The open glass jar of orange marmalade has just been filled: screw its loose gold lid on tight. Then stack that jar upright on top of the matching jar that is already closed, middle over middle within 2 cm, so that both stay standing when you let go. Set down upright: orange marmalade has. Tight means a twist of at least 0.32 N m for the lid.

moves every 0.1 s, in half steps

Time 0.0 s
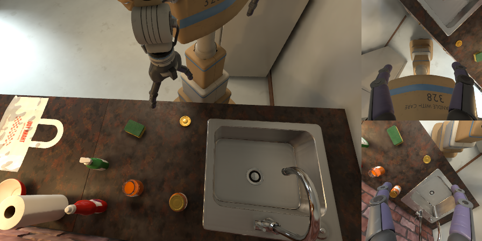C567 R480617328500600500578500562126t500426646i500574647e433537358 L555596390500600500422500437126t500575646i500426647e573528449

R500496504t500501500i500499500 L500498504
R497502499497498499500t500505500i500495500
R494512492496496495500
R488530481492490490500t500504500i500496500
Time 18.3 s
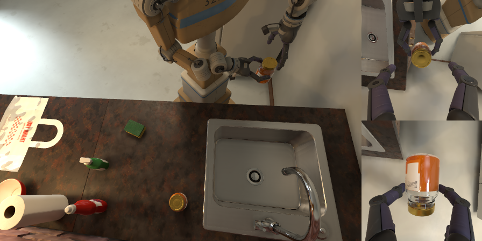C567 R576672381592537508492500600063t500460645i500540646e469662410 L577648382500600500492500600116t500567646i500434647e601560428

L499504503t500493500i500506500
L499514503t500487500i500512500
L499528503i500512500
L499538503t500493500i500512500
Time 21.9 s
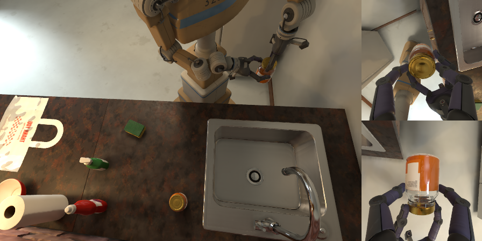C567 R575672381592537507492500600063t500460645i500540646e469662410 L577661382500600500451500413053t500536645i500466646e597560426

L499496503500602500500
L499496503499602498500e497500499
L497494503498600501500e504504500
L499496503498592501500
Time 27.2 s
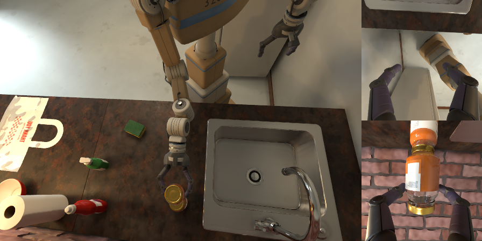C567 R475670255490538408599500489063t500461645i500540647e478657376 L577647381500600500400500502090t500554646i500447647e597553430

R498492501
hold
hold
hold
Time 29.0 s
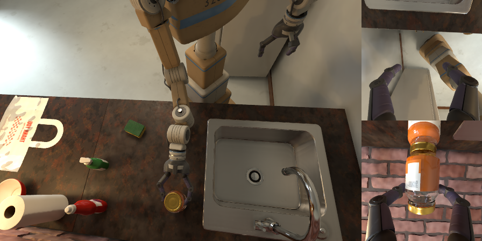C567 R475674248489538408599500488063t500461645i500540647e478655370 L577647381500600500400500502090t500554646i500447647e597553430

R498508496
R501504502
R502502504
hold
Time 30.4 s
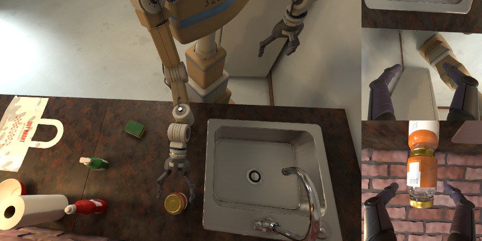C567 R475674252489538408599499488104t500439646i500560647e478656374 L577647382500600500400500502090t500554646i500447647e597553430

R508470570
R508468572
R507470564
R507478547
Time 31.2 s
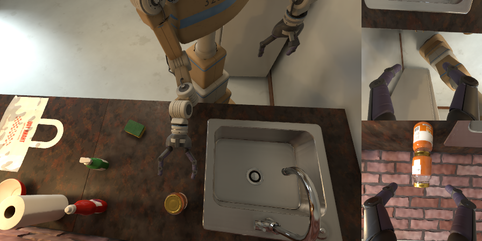C567 R477667270489538408599500488105t500439646i500560646e481659389 L577647382500600500400500502090t500554646i500447647e597553430

hold
hold
hold
hold
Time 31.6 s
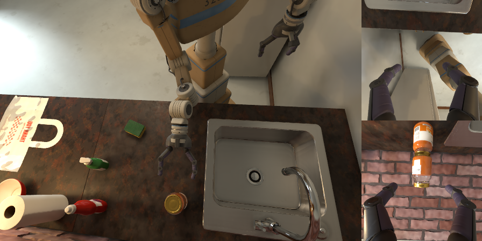C567 R477667270489538408599500488105t500439646i500560646e481659389 L577647382500600500400500502090t500554646i500447647e597553430

hold
hold
hold
hold
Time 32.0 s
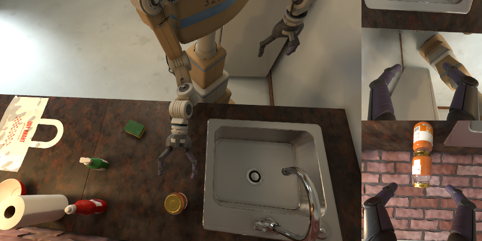C567 R477667270489538408599500488105t500439646i500560646e481659389 L577647382500600500400500502090t500554646i500447647e597553430

done
